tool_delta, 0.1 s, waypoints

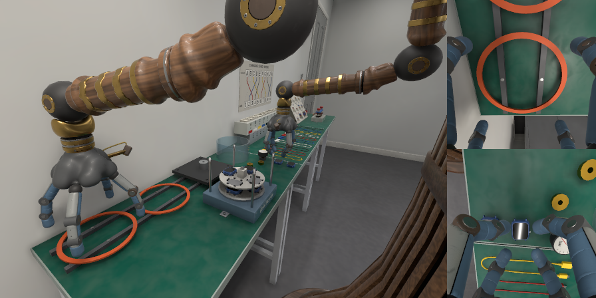R 271 339 912, 0 100 -1, -31 1 95, 53, tips 0 -36 179, 37 0 179, 0 37 179, -37 0 179. L -318 336 422, 0 100 0, 98 0 21, 190, tips 0 104 179, 105 0 179, 0 -105 179, -104 0 179. Camera 1205, 0 34 94, 100 -1 0

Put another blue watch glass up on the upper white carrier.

R494505503499499500499i499499500m500500500r500500500 L500500500500500501501t500500500i500500500m500500500r500500500
